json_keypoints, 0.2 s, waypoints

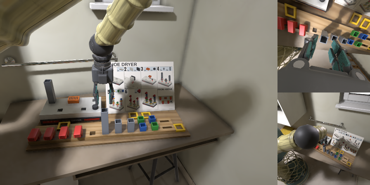R 617 -244 232, 0 1 -100, 48 -88 -1, 44. Camera 71 -561 633, 83 24 -51, 32 -95 6
{"arm": {"points": [617.1, -245.1, 351.6, 601.5, -215.8, 231.9, 632.4, -272.4, 231.3]}}

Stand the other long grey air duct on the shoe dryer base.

{"arm": {"points": [616.7, -245.5, 325.3, 601.6, -216.5, 205.4, 632.4, -273.1, 205.2]}}
